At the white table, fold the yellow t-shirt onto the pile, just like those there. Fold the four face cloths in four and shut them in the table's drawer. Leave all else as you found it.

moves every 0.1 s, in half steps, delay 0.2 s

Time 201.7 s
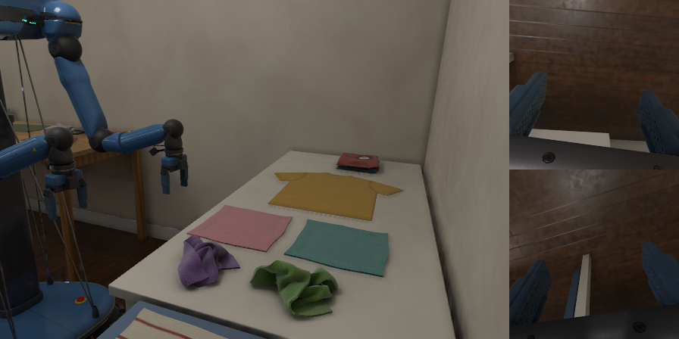C516 R357614510500600500546500589094e281579511 L427616577500600500546500589094e351574598

hold
R500496500 L500496500
R500488500e500488500 L500486500e500488500
R500476500e500474500 L500474500e500474500
R500464500e500464500 L500464500e500464500
R497454501e500460500 L498456499e500460500
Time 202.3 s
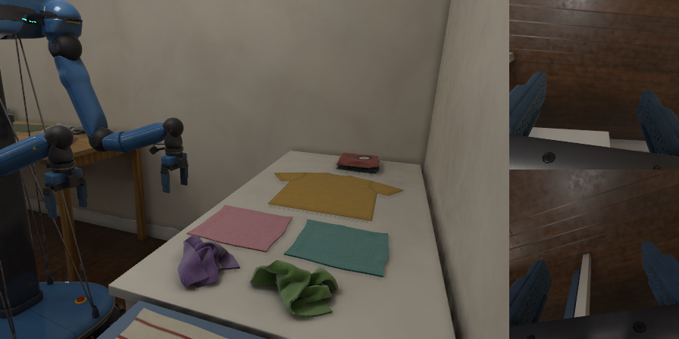C516 R358611510500600500546500589094e281576511 L427613577500600500546500589094e351571598

R497450501e502458501 L498450499e500458500
R500452500e502458501 L500452500e500458500
R500458500e502458501 L500458500e500458500
R500460500e500460500 L500460500e500460500
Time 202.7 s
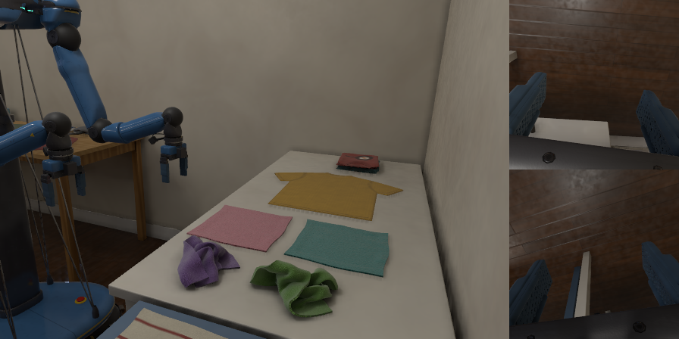C516 R357600510500600500546500589094e282567511 L427603577500600500546500589094e352562598

R500460500e500460500 L499460502e500460500
R500458500e500460500 L500458500e500460500
R500460500e500460500 L500460500e500460500
R500460500e500460500 L500460500e500460500
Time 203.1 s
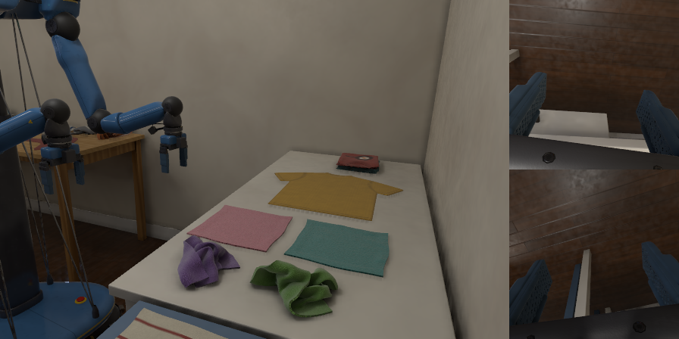C516 R357591510500600500546500589094e282558511 L427593577500600500546500589094e352553598

R500460500e500460500 L500460500e500460500
R500462500e500460500 L500462500e500460500
R500462500e500460500 L500462500e500460500
R500460500e500460500 L500460500e500460500
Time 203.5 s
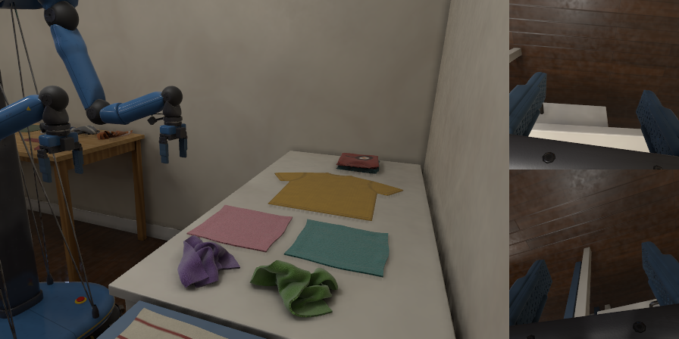C516 R357582510500600500546500589094e282549511 L427585577500600500546500589094e352544598

R500460500e500460500 L500460500e500460500
R500462500e498460499 L498462499e497460501
R500470500e496460500 L497470501e497460501
R497482501e496472500 L499482502e497472501
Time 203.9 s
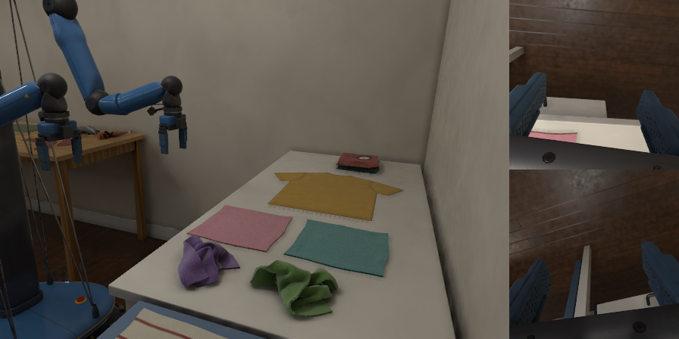C516 R358574510500600500546500589094e282540511 L427576577500600500546500589094e352535598

R497494501 L500494500
hold
hold
hold
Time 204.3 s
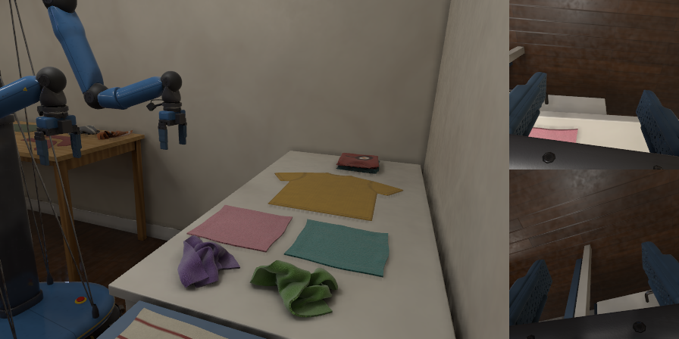C516 R357572510500600500546500589094e281536511 L426574577500600500546500589094e351531598

hold
R526490472 L517486488
R552480445499500497500 L532476473499500497500
R561478434 L540474466
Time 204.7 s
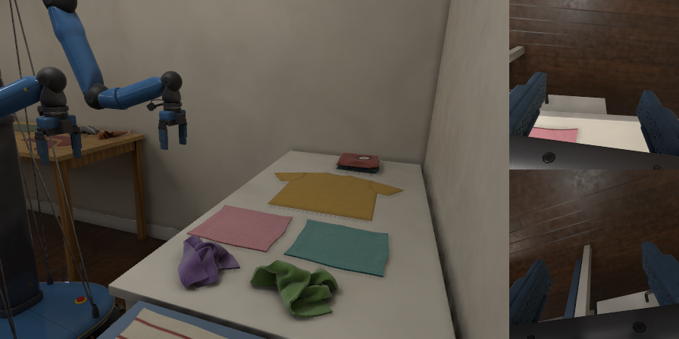C516 R359571508500600500546500589094e283536510 L428573576500600500546500589094e353531597

R561480434499500497500 L540474466499500497500
R561480435497500497500 L540472466497500497500
R558478436497500497500 L537472468
R557476438497500497500 L537472468499500497500
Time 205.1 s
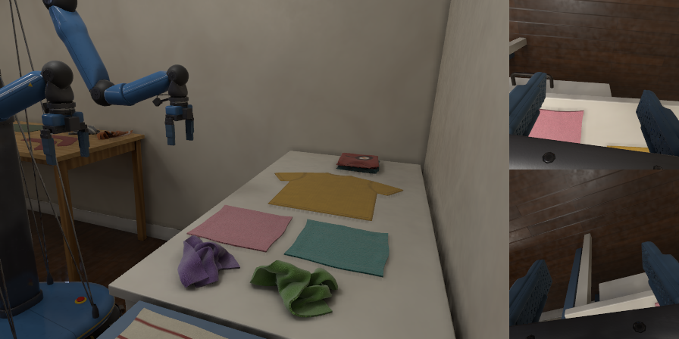C516 R373567493502600499546500589094e297533506 L437567568502600499546500589094e361526593

R557478438497500497500 L538472469497500497500
R560478437497500497500 L538472469497500497500
R561478435 L539472467499500497500
R561478435497500497500 L539474467499500497500
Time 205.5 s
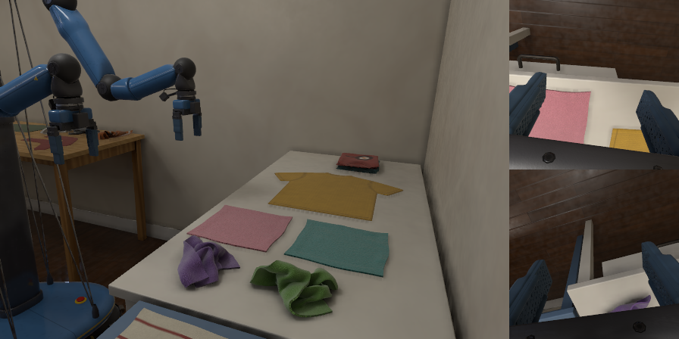C516 R386562479504600498546500589094e311527500 L445561561504600497546500589094e370521589

R560480437 L539474467497500497500
R558478436498500495500 L537472468
R555472437 L537468468499500497500
R548452447 L534452469
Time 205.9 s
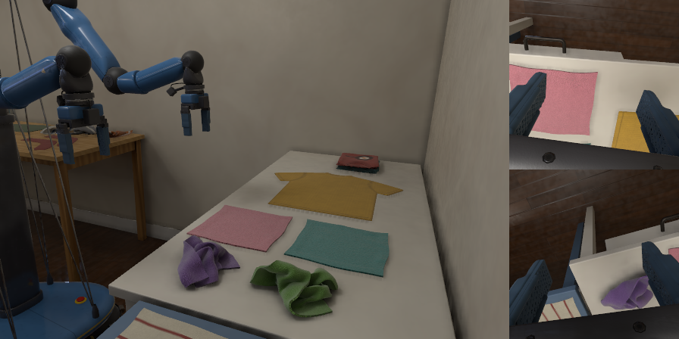C516 R400557465506600497546500589094e323519493 L454555554506600496546501589094e378514584

R543430458 L531434470499500497500
R539422463 L531426470
R537420462 L530426472
R537420462 L530426472
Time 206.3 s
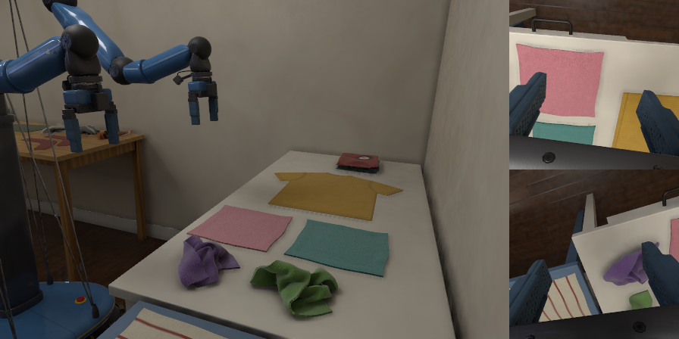C516 R410544454507600497546500589094e335507485 L462542547507600496546500589094e386504579

R538422460 L531426470
R538422460 L531426470
R536426464 L530432474
R521454479 L518458484
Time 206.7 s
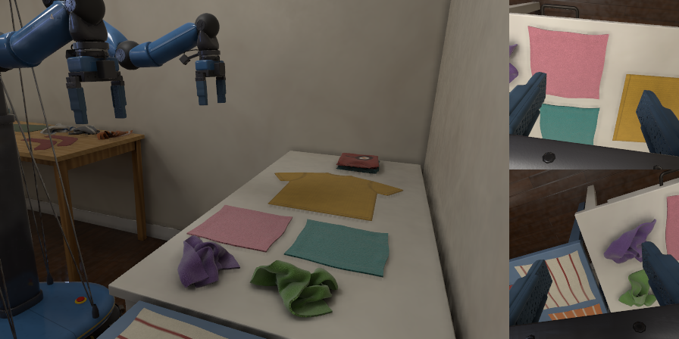C516 R419527446507600497546500589094e345490479 L469526540507600496546500589094e394489574

R505484494
R499498502
hold
hold
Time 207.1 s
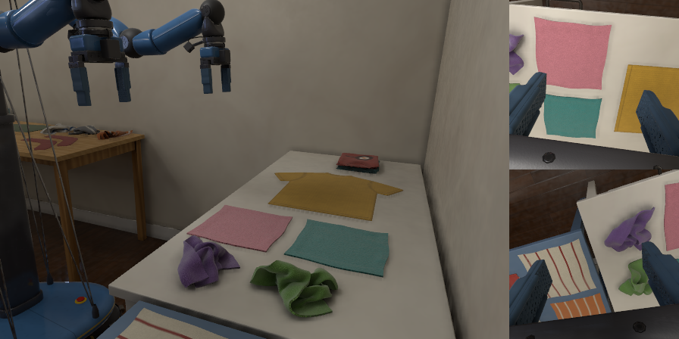C516 R422521443507600497546500589094e347483477 L471521538507600496546500589094e397484572

hold
B501503501
B505511504
B510523508
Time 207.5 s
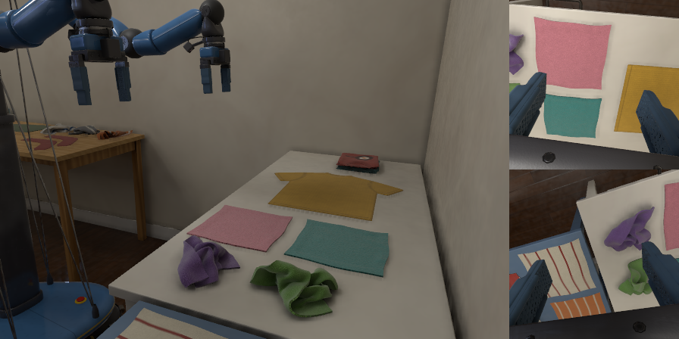C516 R422521443507600496546500589094e348483477 L471521539507600496546500589094e397484573

L506502507 B515535511
B519544514
B522550517
B523553519
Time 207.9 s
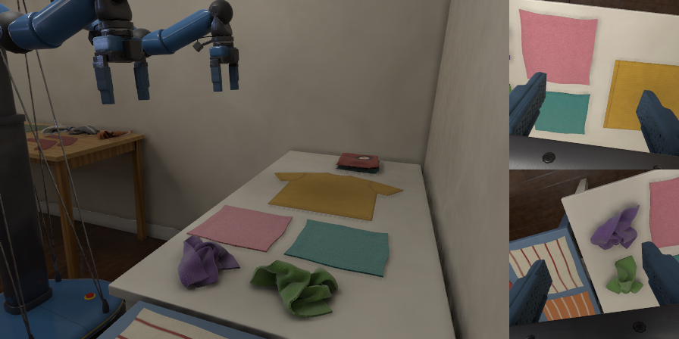C516 R437521456508600497543499590094e362483489 L483520553508600497543500590094e409484586

B523553518
B521550517
B519544515
B515535512
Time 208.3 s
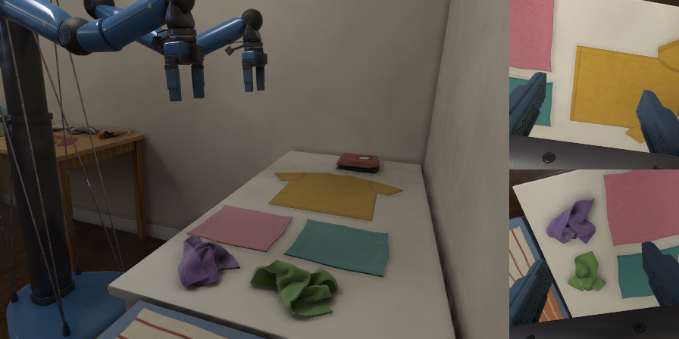C516 R465521484507600497538500593094e387483510 L505521584507600496538501593094e427484610

B511526509
B507515506
B503506502
B500505500
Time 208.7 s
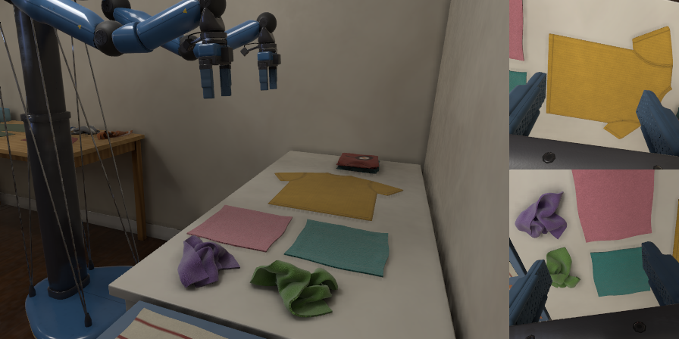C516 R477521499507600497535501594094e399483522 L515521599507600496535501594094e436484623

B499512500
B500522500
B501531500
B502538501
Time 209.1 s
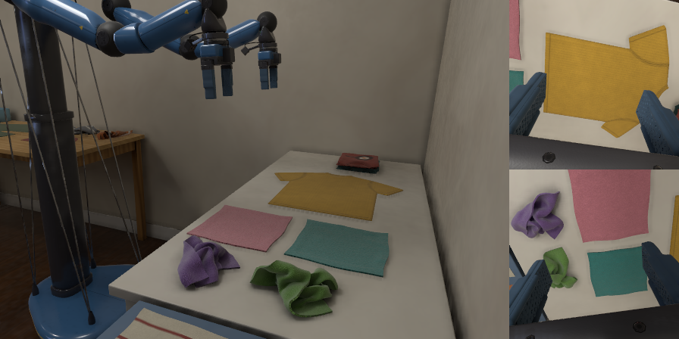C516 R477521500508600498535499594094e400483527 L515520600508600498535499594094e438484628

B502544501
B501549501
B501553500
B501555500
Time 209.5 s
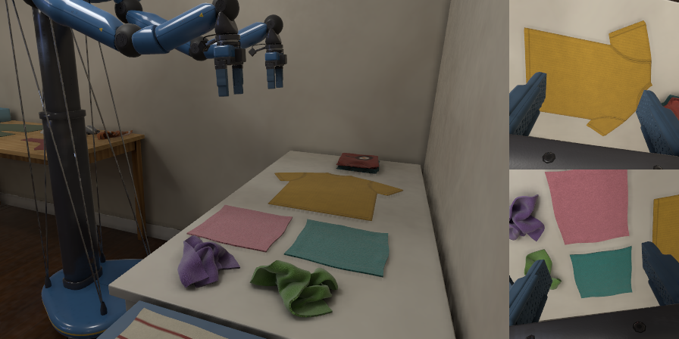C516 R485521518507600497535500594094e406483539 L523521619508600497535500594094e443484640

B502558500
B501560500
B501562500
B501562501
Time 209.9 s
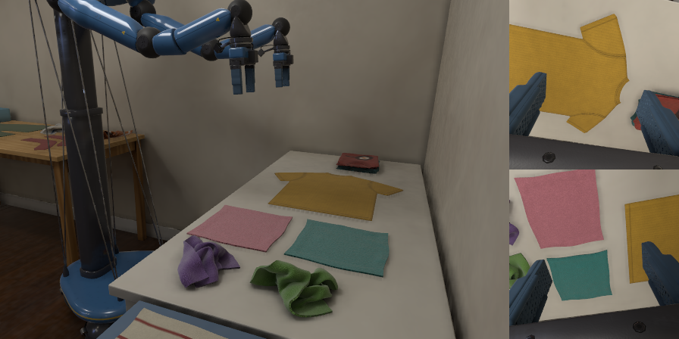C516 R495521544508600498535500594094e417483569 L532520644508600497535500594094e455484670

B502560501
B502558501
B501555501
B501551500
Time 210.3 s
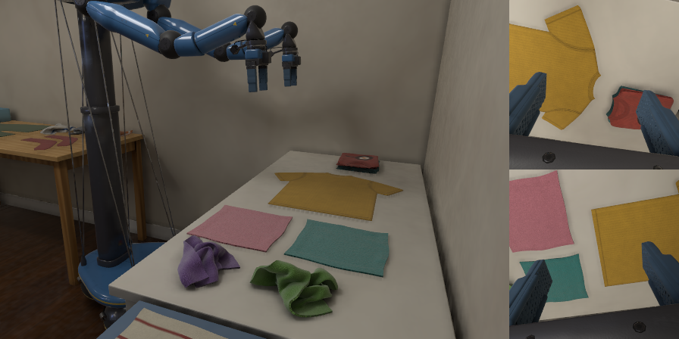C516 R506521571507600497535500594094e428483594 L543521671508600497535501594094e465484695

B501545500
B501539500
B501533501
B501526501
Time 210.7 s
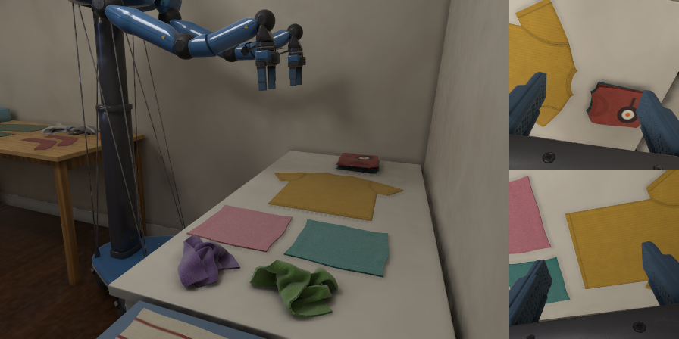C516 R514521590507600497534500594094e435483613 L551521691508600497535501594094e472484715

B500519500
B500511500
hold
hold
